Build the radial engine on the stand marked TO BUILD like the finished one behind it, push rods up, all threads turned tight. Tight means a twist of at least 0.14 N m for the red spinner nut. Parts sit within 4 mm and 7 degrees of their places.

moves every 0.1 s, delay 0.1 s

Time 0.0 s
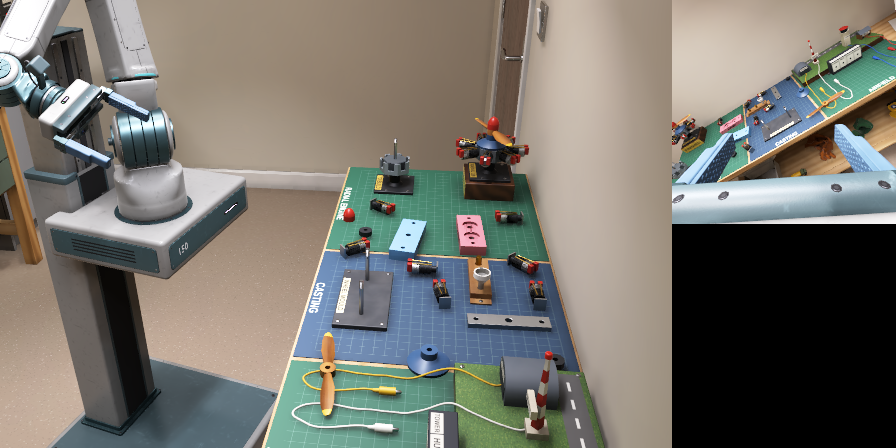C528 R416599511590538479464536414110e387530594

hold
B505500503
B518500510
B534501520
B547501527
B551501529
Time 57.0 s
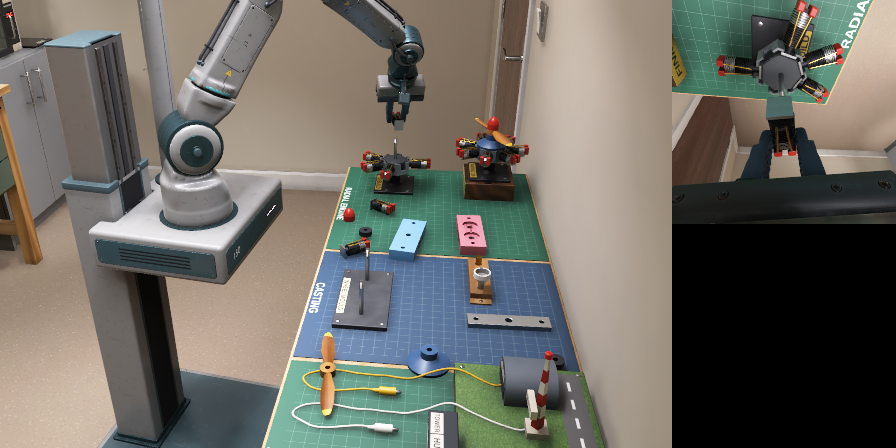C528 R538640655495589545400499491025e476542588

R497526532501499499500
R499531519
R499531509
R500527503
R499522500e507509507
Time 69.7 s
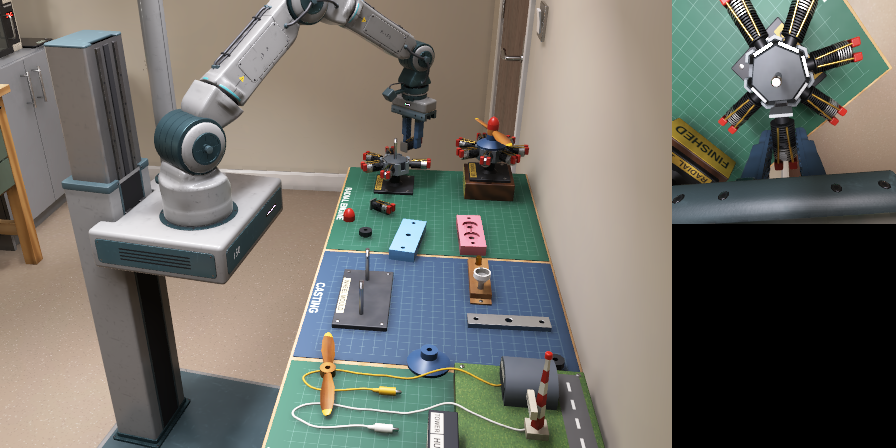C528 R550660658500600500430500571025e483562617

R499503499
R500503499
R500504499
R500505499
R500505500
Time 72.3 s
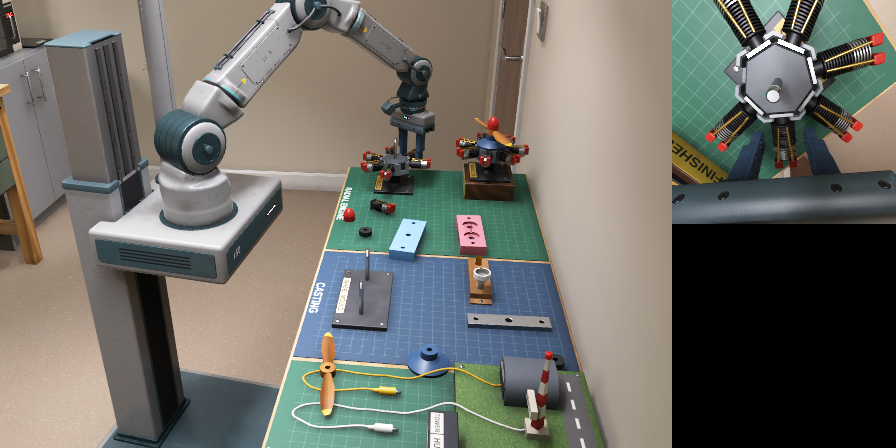C528 R550669658501600499430501571043e484565619

R498457495501503500500e486480491
R497455490502508498500
R495460484502513497500
R493473481503516496500
R493487479503517496500
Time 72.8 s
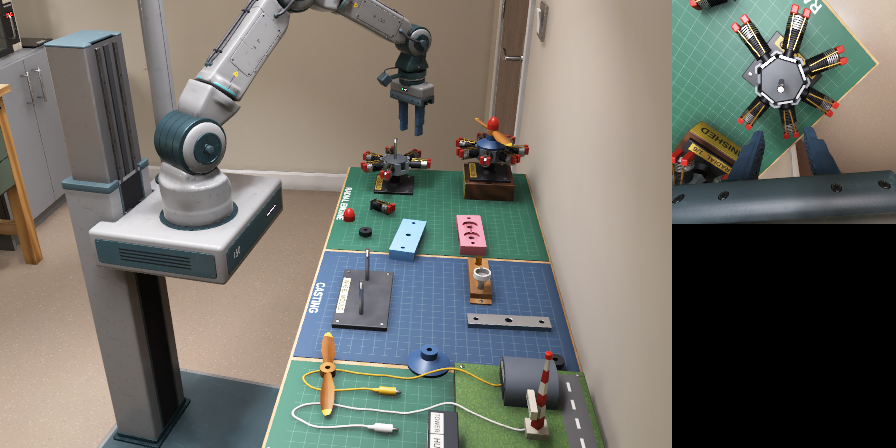C528 R549649655503600501437501577043e476554613

R492496478503518496500
R492499479502518495497
R492499479502518495500
R493500478501518495500
R493500478501518494500
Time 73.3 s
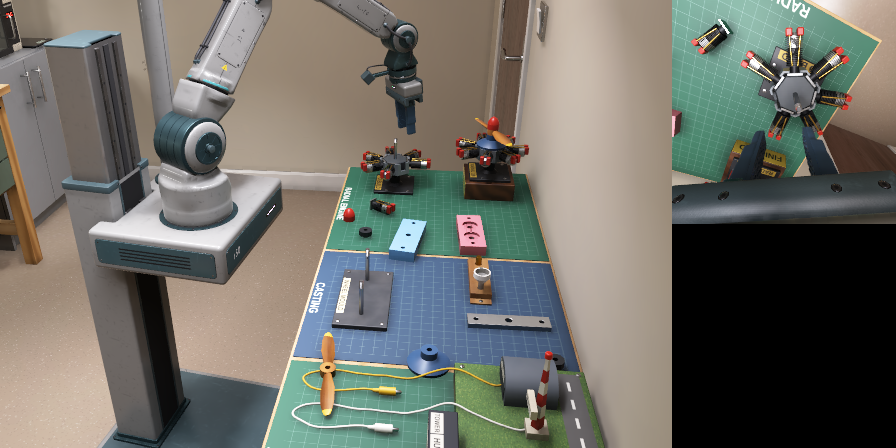C528 R545644643513599504467500594040e467544607

R492500478501518494500
R492500478501518495500
R493500478500518495500
R493500479499518494500
R492500479499518494500
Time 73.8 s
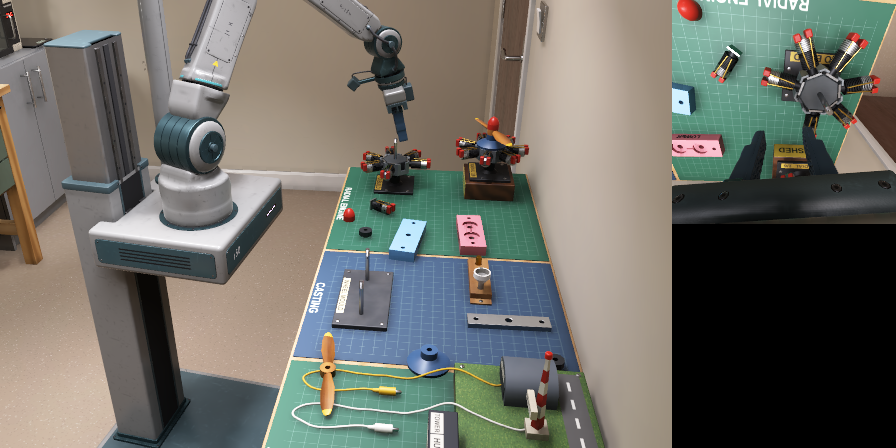C528 R542644633522597501496500600040e458539605

R492500478499518495500
R493500477499518495500
R493500478498518495500
R492500478497518495500
R492500478497518495500e484503514
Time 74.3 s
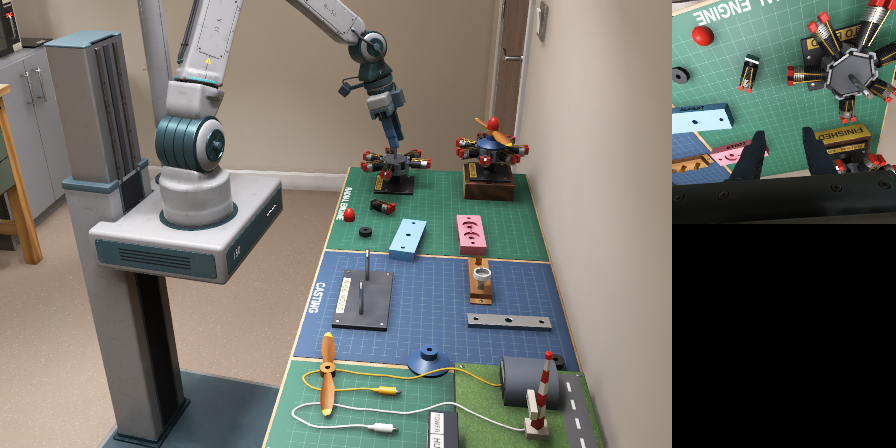C528 R538644620532594490532500595040e450537606

R493502478497518495497
R493509479497517495500
R493518480497516496500
R494528484497513497500
R496535489498509498500
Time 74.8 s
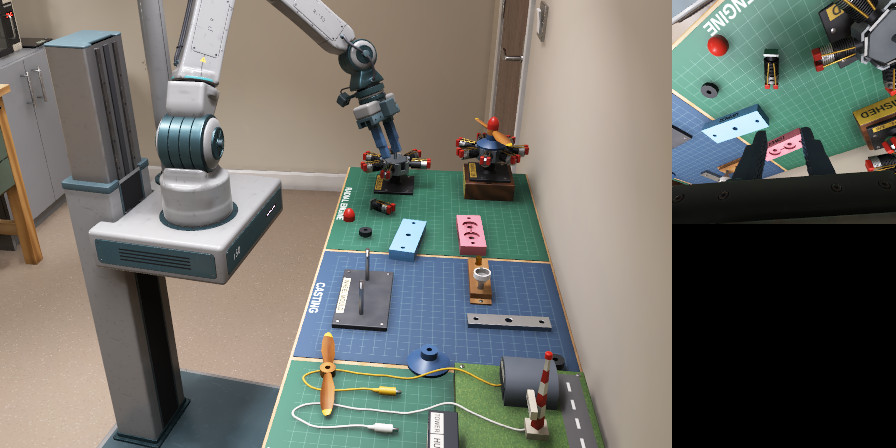C528 R534647609534590475560500580037e444541615

R498538494499505499500
R499536496
R499529498
R499521500500500500500
R500511500
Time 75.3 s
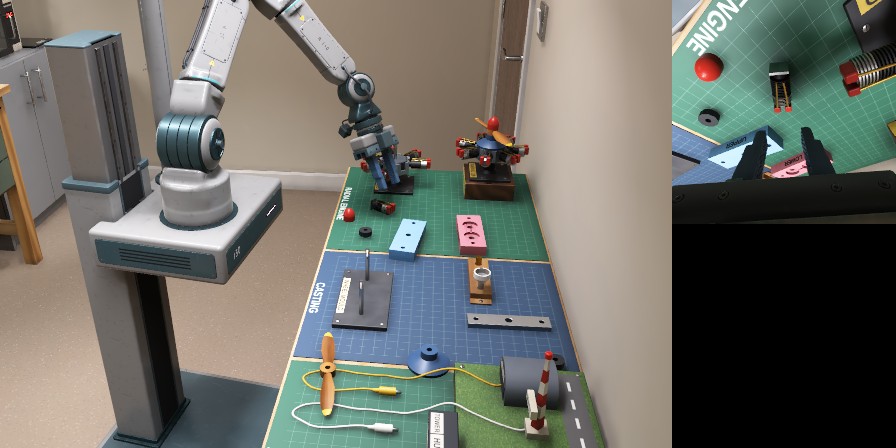C528 R533665606534589470567500575037e451550625

R500504500
hold
hold
hold
R500509501
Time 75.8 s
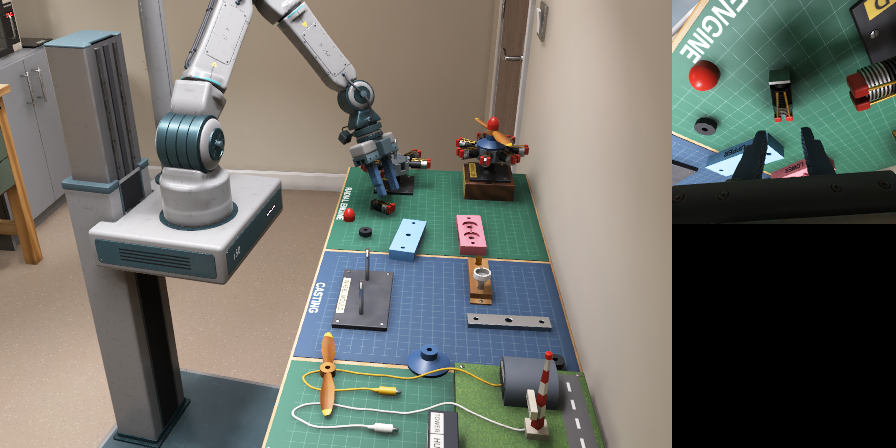C528 R533668606534589470567500575037e453552627

R500517501
R501522501
R500522500500500499500
R500519500
R500515500
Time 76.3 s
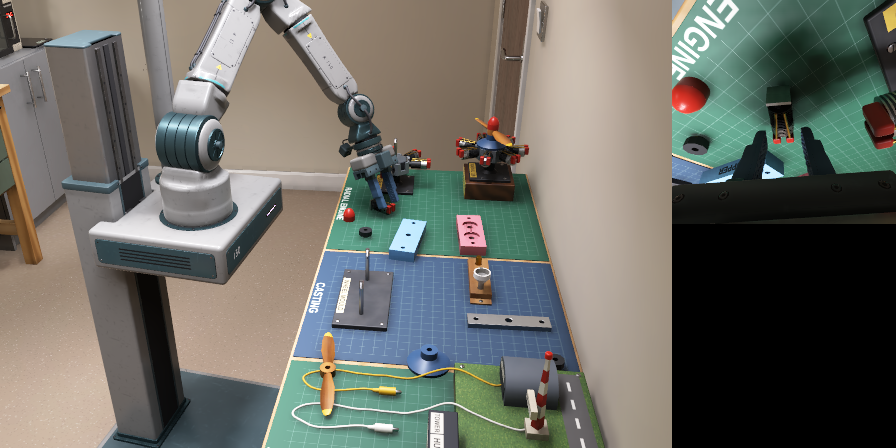C528 R533678606534589470567500574037e457557630

R500509500
hold
hold
R500500500500500500463
hold
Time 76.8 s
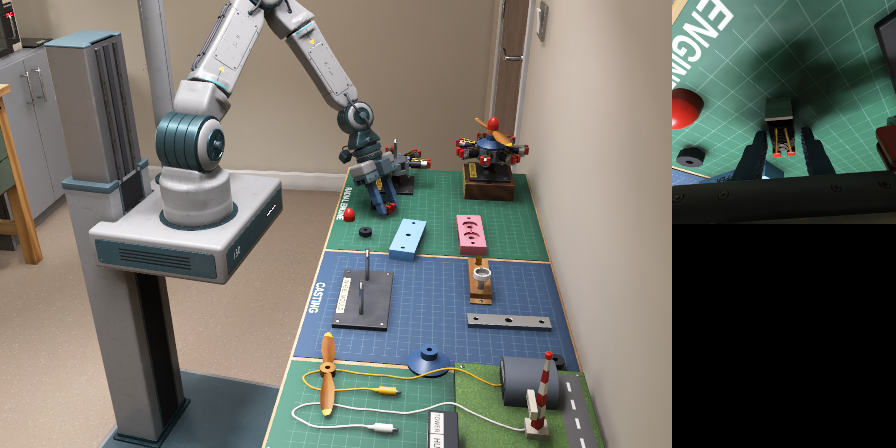C528 R533681606534589470567499575037e459559632

hold
hold
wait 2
R500489500
R500477500
R502463502500501500500
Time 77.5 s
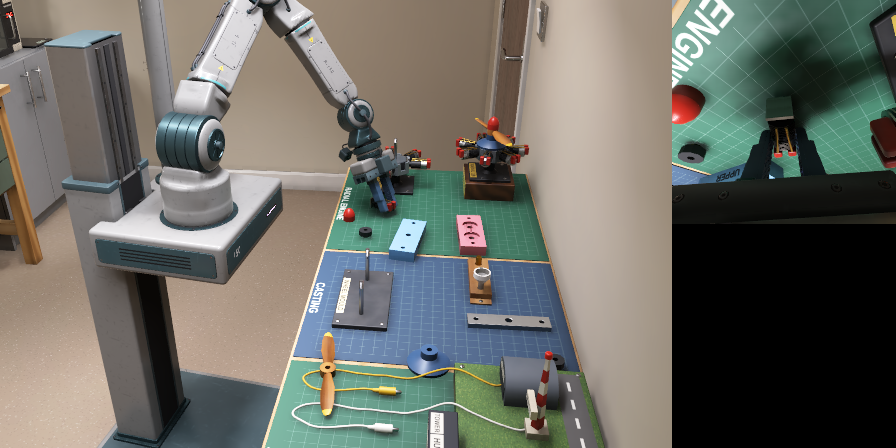C528 R533678606535589470567499575025e458559632

R504456506500502500500
R511454515500505501500
R517458524499509500500
R525470534499512500500
R528485540500514500500
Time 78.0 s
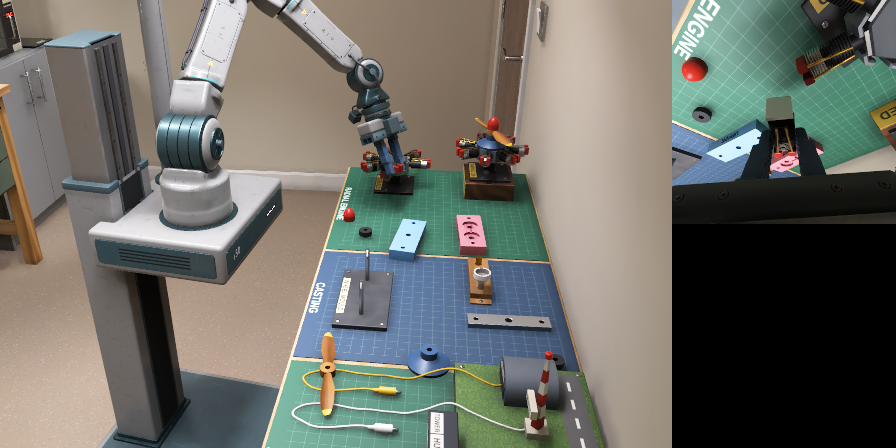C528 R538656614531589467573500568025e449551627

R529497539500514500500
R525505534500512500500
R515512522500507500500
R506517509501503500500
R501512501
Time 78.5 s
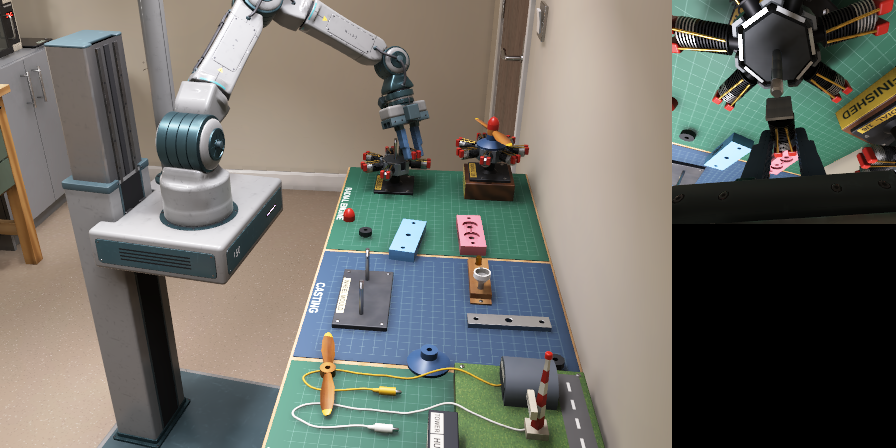C528 R549657630524589461585500552025e457565637

hold
hold
hold
R500501499
R499503499499501499500
R499505499
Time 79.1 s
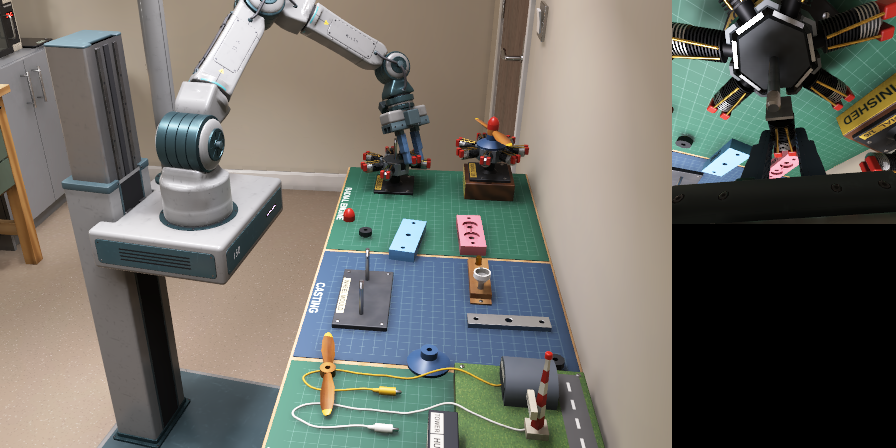C528 R549660630524589461585500552025e458566638

R499505500
R500505500
R500505500
R500505500
R500505500
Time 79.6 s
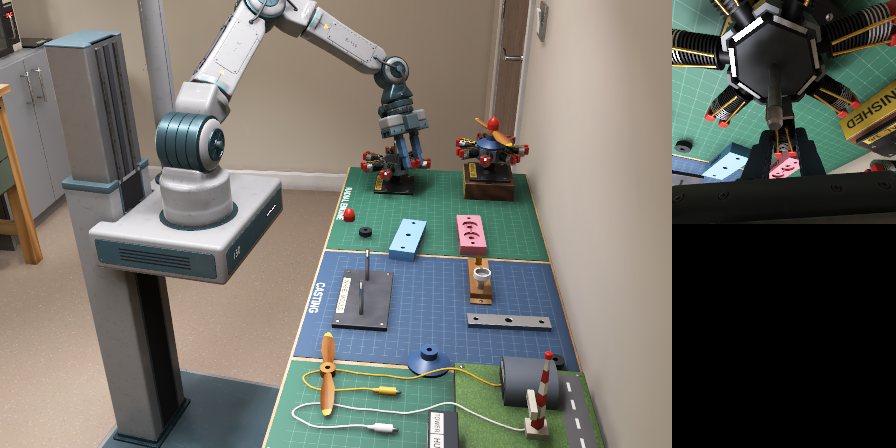C528 R549662630524589461586499552025e458568639

R500505499
R500505499
R500505499
R501505500
R500505500
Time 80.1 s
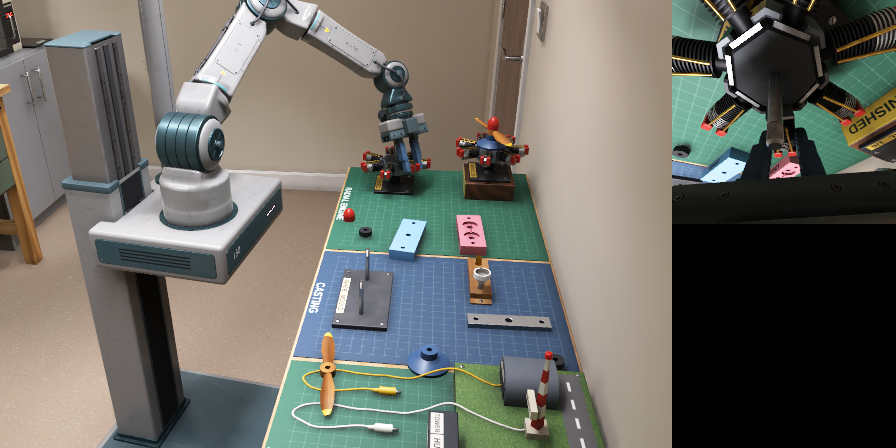C528 R549665630524589461586499551025e459570640

R500505499
R500505499
R500505500
R500504500
hold
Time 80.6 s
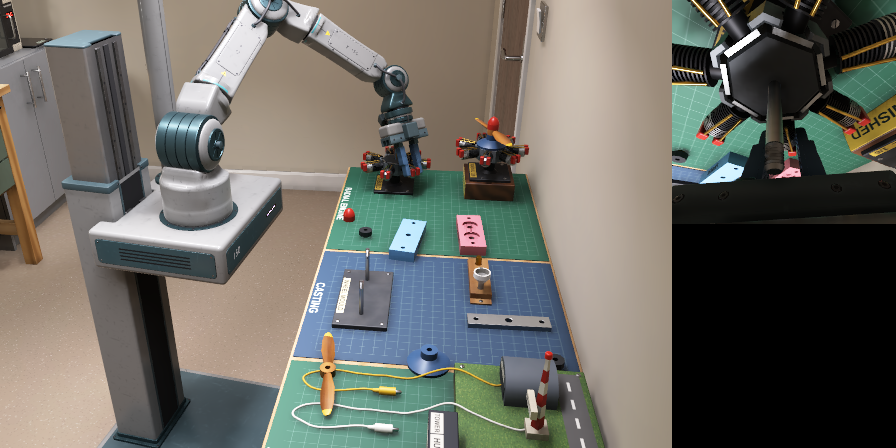C528 R549668630524589461586499552025e460571641

R500501499
hold
hold
R500500499500500500518
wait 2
R500500500
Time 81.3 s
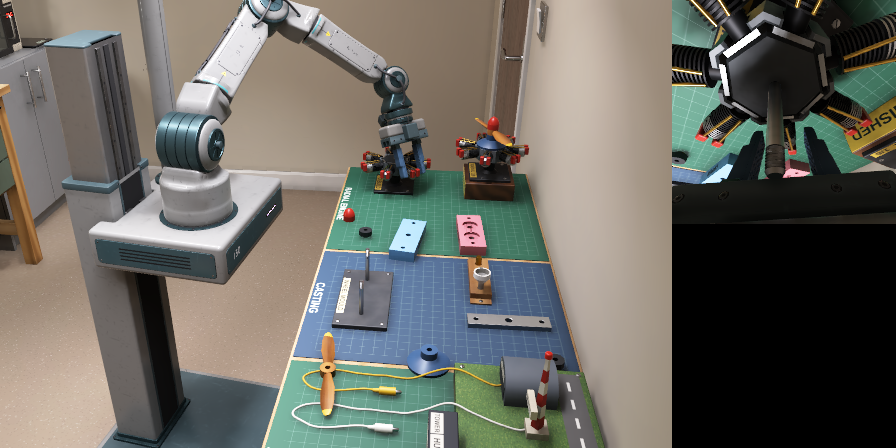C528 R549668630524589461586499551043e460571641

R500494500
R500484500
R500473493501502501500
R499467481503506502500
R498473466505511503500
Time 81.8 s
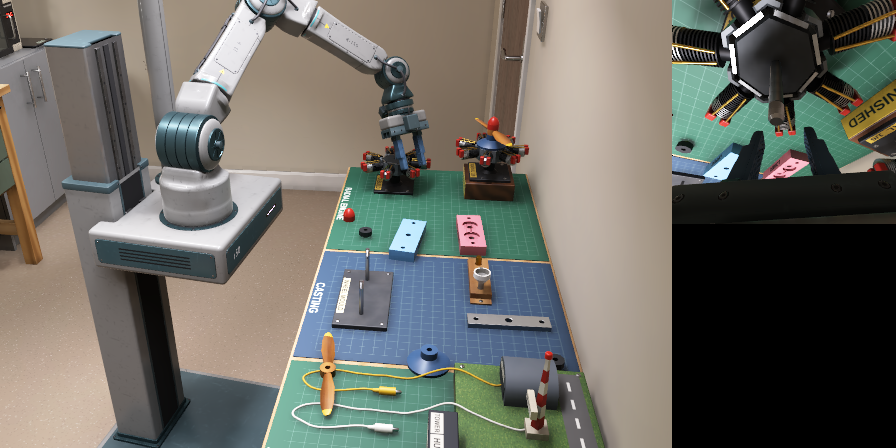C528 R549660628523589461587500550043e459568639

R496486455507515503500
R496496449509516503500
R496499446509517503500
R496500445509517503500
R496500446510517502500e519488472
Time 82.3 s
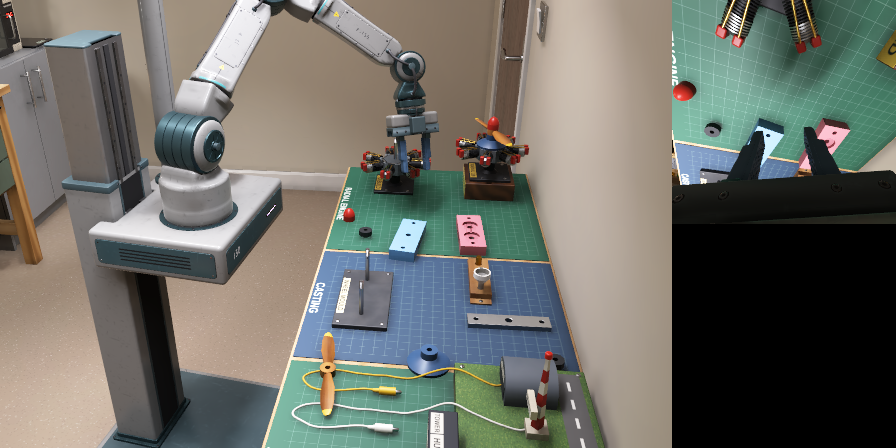C528 R548655604508595470597499524043e465556625

R496500447510517501500e518488470
R496499447510517501500e518489468
R496500446509517500497e518490466
R497500446509517499500e517492465
R497500447510517499500e517493464
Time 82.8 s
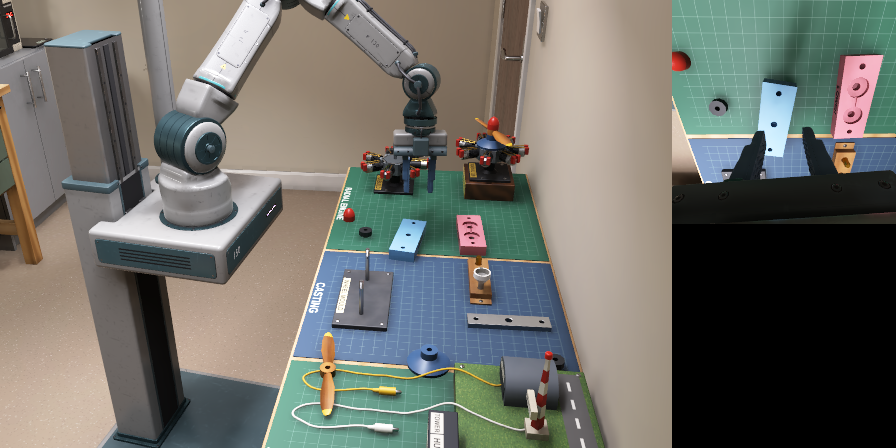C528 R546655575500599487600499493040e475550609

R497499447510517498500
R497500446509517498500
R497500446509517497500
R498499446509517496500
R497499446509517496500
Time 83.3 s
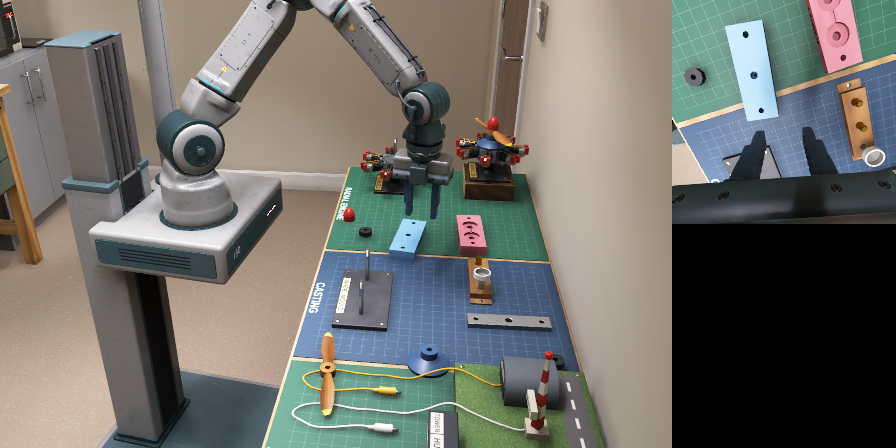C528 R545655547502600504593500463040e484548590

R497499447509517496500
R497500447508517495500e513506464
R497500446507518494500
R498500446507518493500
R498500446507517493500
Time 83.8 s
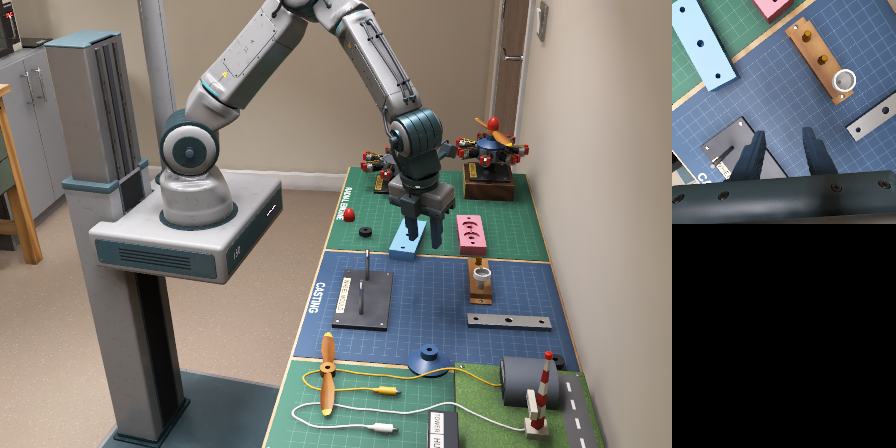C528 R544655519514597517577500436040e491549570

R498499445507517493500
R497500446506517492500
R497500446506517492500e504512463
R498500446505517492497e503514464
R498499445504517491500e501514463
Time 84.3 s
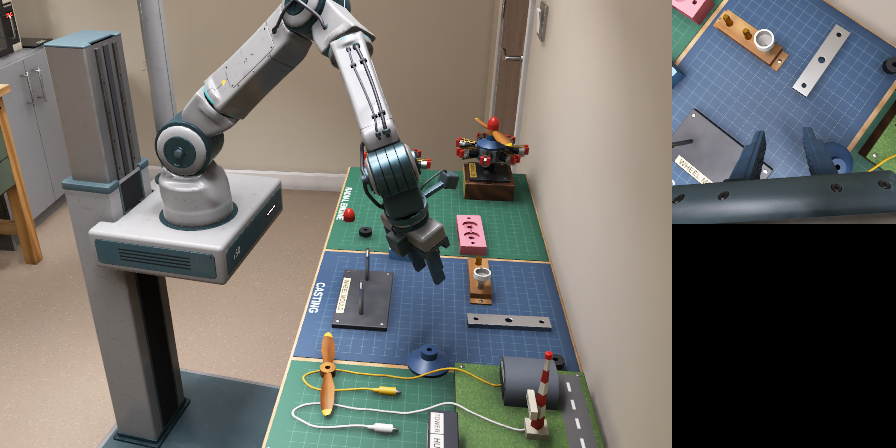C528 R543655490533592522554500416040e494554549

R498505450504516491500
R497515458503514493500
R499523472502509495500
R500523487500504498500
R500517497
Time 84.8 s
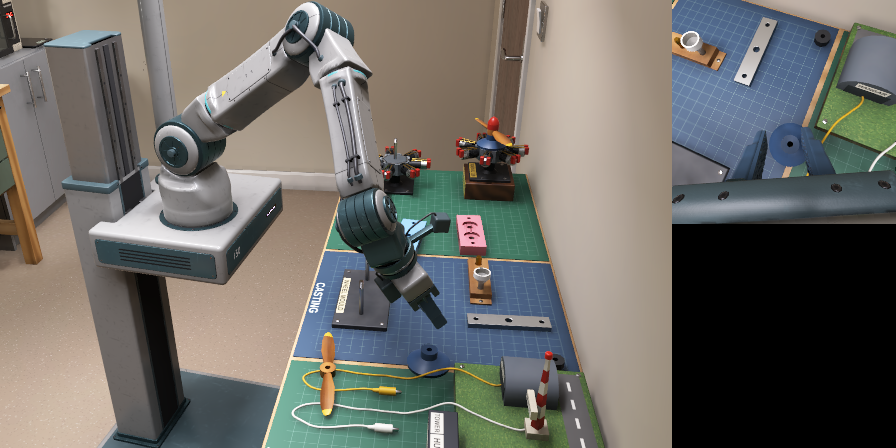C528 R543662469548586518533501406037e496563532

R500508501
hold
hold
hold
R500509499
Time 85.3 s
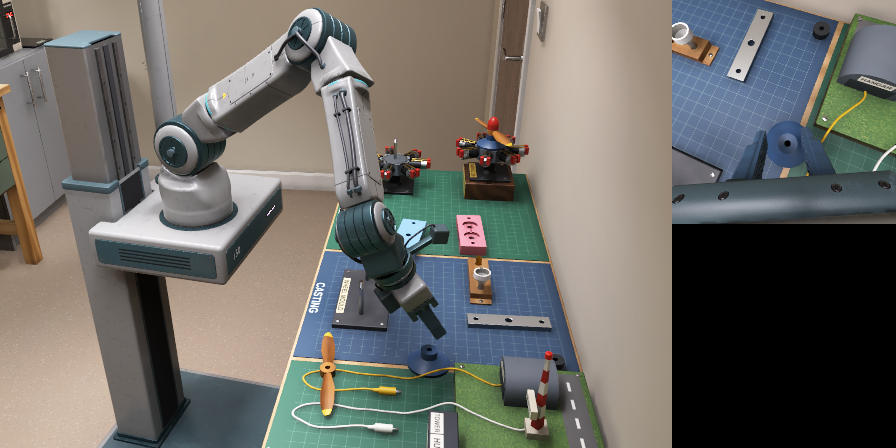C528 R543665469548586517533500406037e497565530

R500518498500500499500
R500523498
R500522499
R500519500
R500516500e506510498
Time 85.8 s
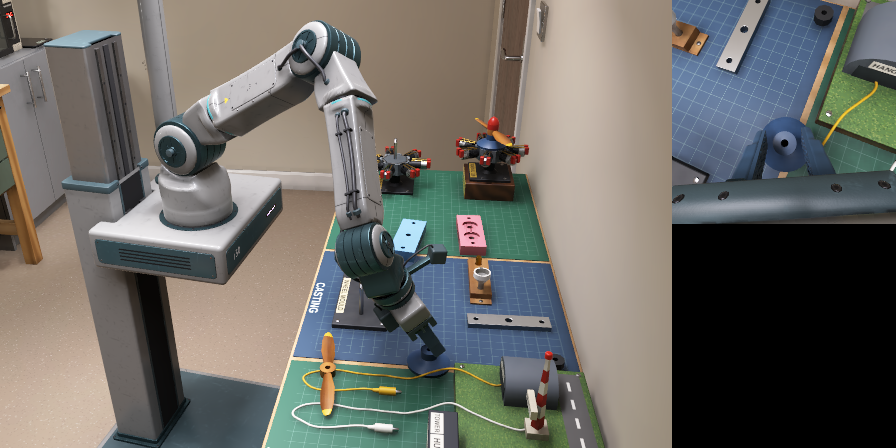C528 R543674468549585517533500406037e498570527

R500509500
hold
hold
R500500500499501500463
hold
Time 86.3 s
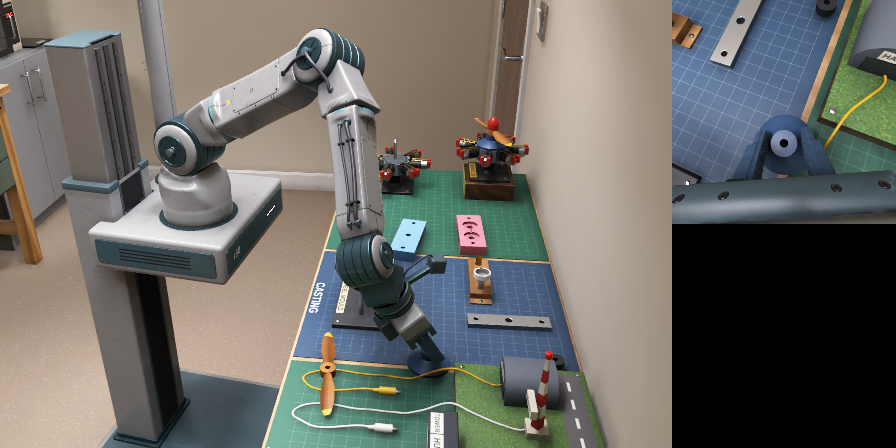C528 R543677468549585517533500406037e500573526

R500500500500500500500
hold
hold
hold
R500489500
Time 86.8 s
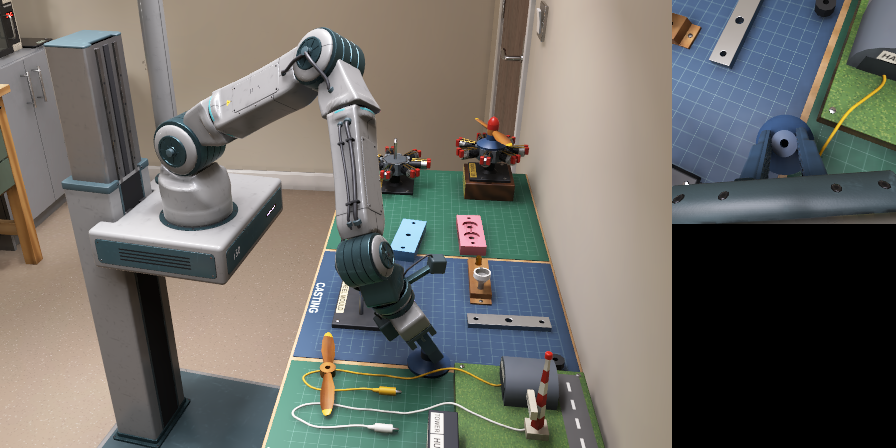C528 R543677468549586516533499406027e500572527

R500477502
R500463508500499500500
R500458516500497500500
R500462531500495500500
R500472545500493500500e489472533
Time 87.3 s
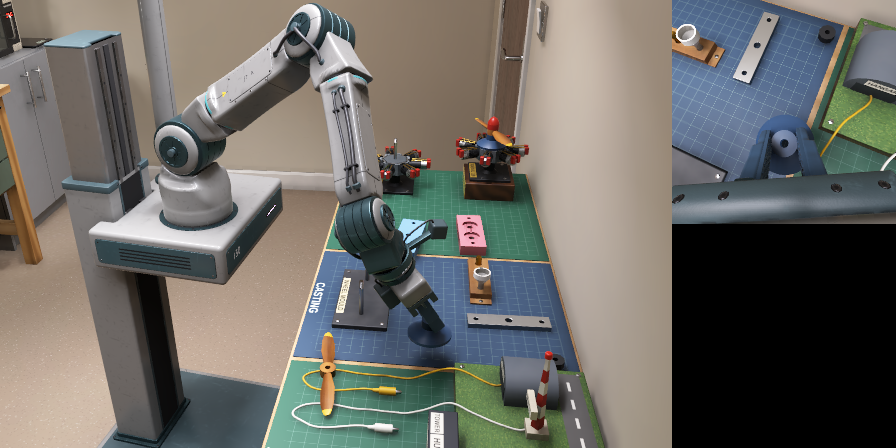C528 R543662473549586517535499406027e496564532

R500482554500491501500e490475535
R500489557501490501500e489477532
R499492557501490500500e487478530
R499492557500491500500
R500492558500491500500
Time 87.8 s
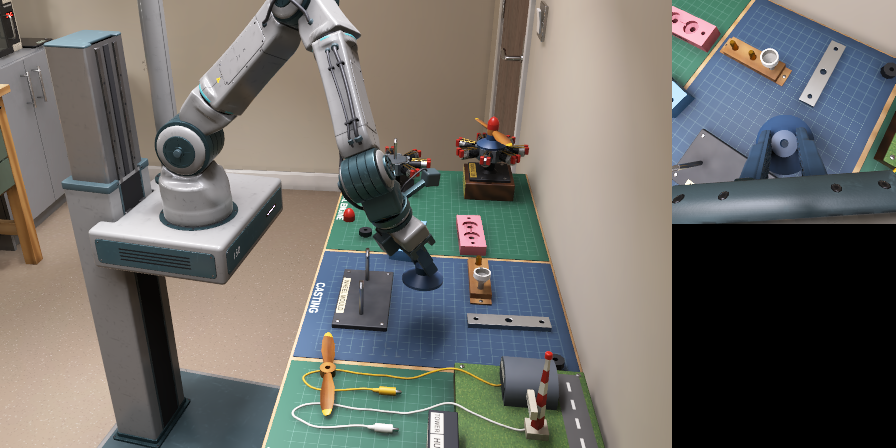C528 R542654501545585525549499413027e489550549

R500493558500491500500
R500493557501490500500
R500492557501490501500
R499492557500491501500e480487524
R499492558500491500500e480488523
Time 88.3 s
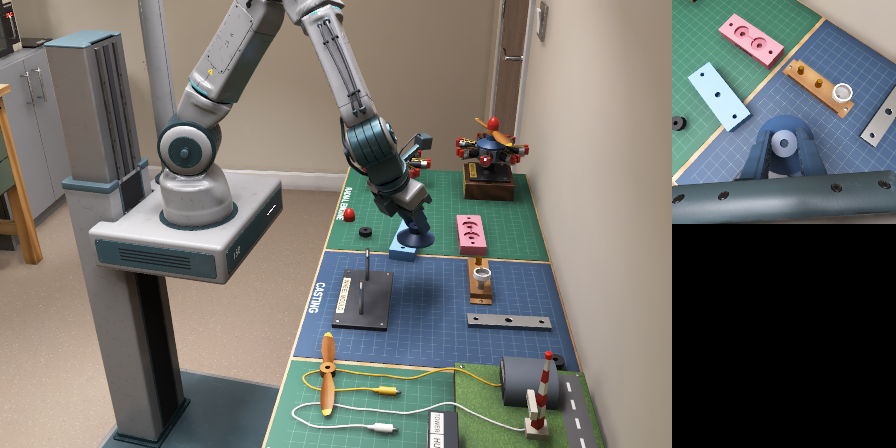C528 R542650531540586532563500422027e479541562

R500492558500491500500
R500492557500491500500
R499493557500490500500
R499492556500490500500
R500493556501491500500
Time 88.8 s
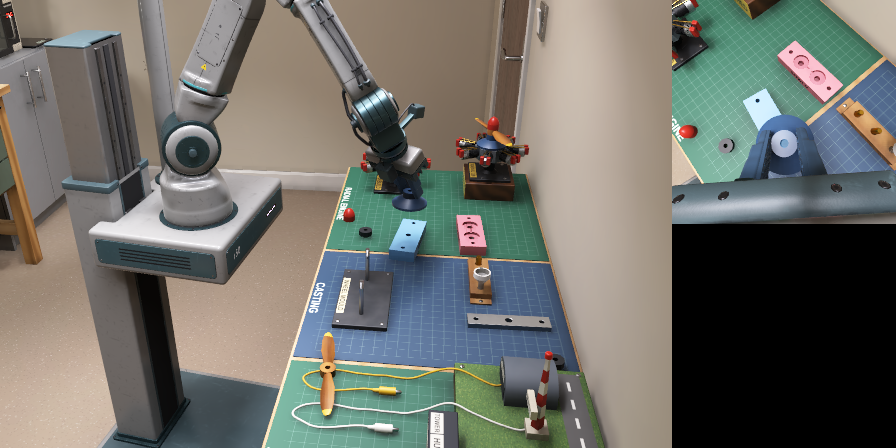C528 R541647562534586538575499434027e468535571

R500492557501491500500
R500492557500491500500
R500492557500491500500
R500492556500491500500
R500492556500491500500e495501516
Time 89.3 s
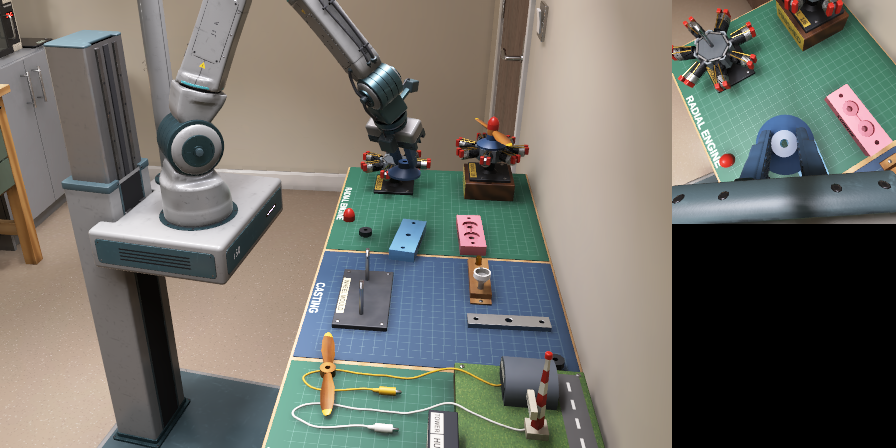C528 R540643592527586543585500447027e461532577

R500492557501491500500e497502518
R499493557501491500500
R500493556500491500500
R500492556500491500500
R500492557501491500500
